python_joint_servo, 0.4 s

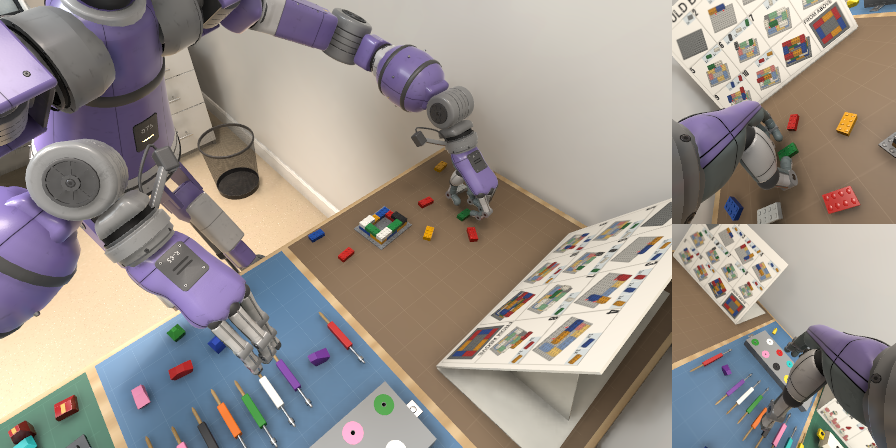R joints 69 62 -34 143 -129 97 -119, 419 -206 225, 0 0 -100, 100 0 0, 96, tips 15 -12 123, 21 106 124, 4 106 125, -13 107 122. L joints 63 55 -46 84 66 -45 -4, 563 315 16, -1 -1 -100, -93 38 0, 17, tips 17 -25 107, 17 -69 108, 7 -44 74, -10 -40 66. Torso joints 404. Base. Camera 658 -331 655, -37 55 -75, 85 52 -4
right.servo_j([1.211, 1.084, -0.590, 2.502, -2.253, 1.688, -2.085])
right.gripper.move(0.096)
right.move_thumb(0.015, -0.012, 0.123)
right.move_index(0.021, 0.106, 0.124)
right.move_middle(0.004, 0.106, 0.125)
right.move_ring(-0.013, 0.107, 0.122)
left.servo_j([1.096, 0.965, -0.806, 1.465, 1.150, -0.783, -0.078])
left.gripper.move(0.017)
left.move_thumb(0.017, -0.025, 0.107)
left.move_index(0.017, -0.069, 0.108)
left.move_middle(0.007, -0.044, 0.074)
left.move_ring(-0.010, -0.040, 0.066)
torso.move(0.404)
base.move(0.000, 0.000, 0.000)

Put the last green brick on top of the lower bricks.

left.servo_j([1.087, 0.954, -0.808, 1.457, 1.107, -0.765, -0.047])
